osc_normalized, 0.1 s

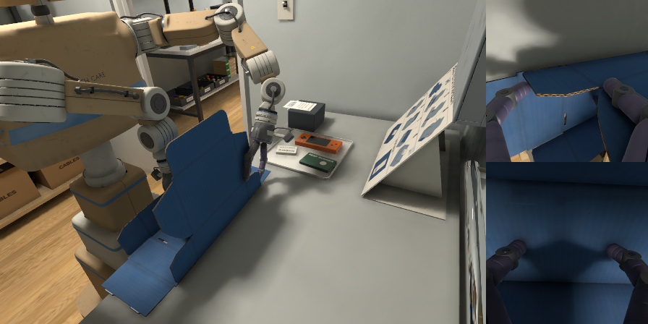R 410 -17 18, 23 1 -97, -2 100 1, 88, tips 0 -53 146, 0 52 147. L 489 151 60, 0 -56 -83, 11 -82 56, 80, tips 0 49 146, 0 -48 146. Base. Camera 839 -388 525, -48 69 -54, 85 53 -8

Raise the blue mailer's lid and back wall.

[0.001, -0.003, 0.000, 0.000, 0.000, 0.000, -0.49, 0.000, 0.000, 0.000, 0.000, 0.000, 0.000, -0.024, -0.007, -0.009, 0.158, -0.022, -0.044, -0.25, 0.000, 0.000, 0.000, 0.000, 0.000, 0.000, 0.000, 0.000, 0.000]
